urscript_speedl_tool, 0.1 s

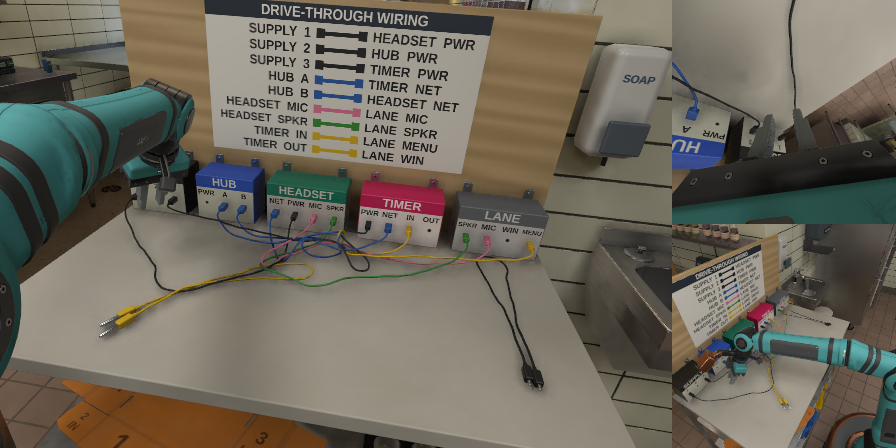R -350 377 793, -33 89 31, -72 -2 -70, 26. Base. Camera 490, 3 46 89, 100 -6 0

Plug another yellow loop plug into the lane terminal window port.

speedl(in_tool([0.088, 0.106, -0.042, -0.54, -0.01, -1.01]), a=5)
rq_move(196)
set_base([0.000, 0.000, 0.00])
